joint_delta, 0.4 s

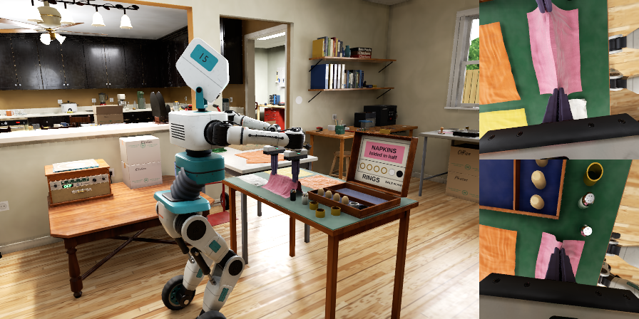R joints 82 38 -86 87 84 -89 -39, 516 -203 87, 0 0 -100, -100 4 0, 2. L joints 95 2 -107 64 -78 77 -32, 523 -13 87, 0 0 -100, -100 4 0, 2. Torso joints 282. Base. Camera -656 -1470 578, 53 82 -21, 84 -54 -2

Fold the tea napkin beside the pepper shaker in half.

R545470505434530465465501 L524475518424525544449501 B500500500
